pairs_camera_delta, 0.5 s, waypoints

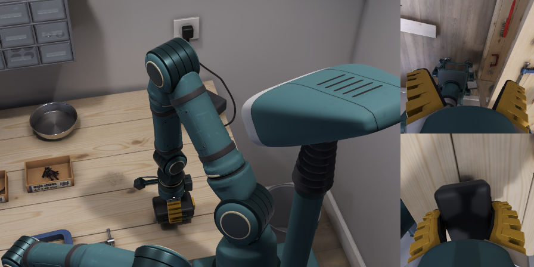R -79 201 1769, -1 70 71, -23 -70 68, 65. L -337 375 1358, -1 69 72, -22 -70 67, 87. Camera 1468, 2 -69 -72

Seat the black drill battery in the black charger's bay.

R: position x=+8 y=-50 z=-6 rotation rx=+0.5 ry=+3.0 rz=+3.3 grip=-10 | L: position x=+1 y=+0 z=+0 rotation rx=+0.0 ry=-0.1 rz=+0.0 grip=+1
